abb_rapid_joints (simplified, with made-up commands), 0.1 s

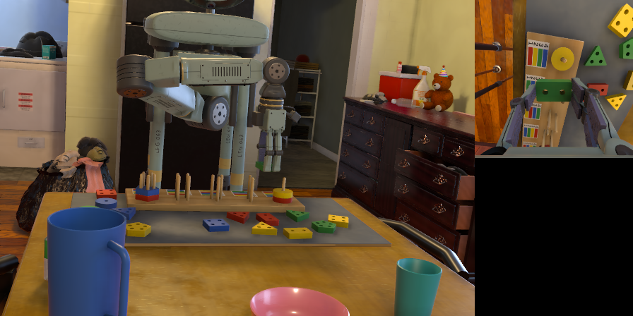R joints 46 106 -69 130 -64 94 -14, 534 132 130, 0 1 -100, 98 20 0, 60. Torso joints 560. Base. Camera 2036 -239 451, -96 19 -20, 17 98 8
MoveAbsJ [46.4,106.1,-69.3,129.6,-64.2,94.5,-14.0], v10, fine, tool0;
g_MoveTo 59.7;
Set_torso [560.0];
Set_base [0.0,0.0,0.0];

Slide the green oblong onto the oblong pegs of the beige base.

MoveAbsJ [52.3,106.2,-70.5,130.3,-65.3,93.5,-13.1], v300, fine, tool0;
g_MoveTo 51.6;
Set_torso [560.9];
Set_base [-0.1,0.0,0.0];
